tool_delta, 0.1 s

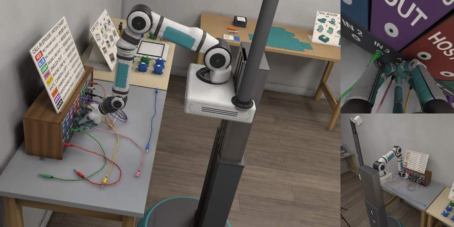R -303 1105 1508, -75 66 6, 28 23 93, 5, tips 0 -9 140, 8 -3 140, 4 7 140, -5 13 142, -11 -8 143. Camera 1169, 7 55 83, 99 -13 0

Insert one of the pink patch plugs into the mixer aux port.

R507497505500501500495t500510493i483505486m491485487r511477481l521512484
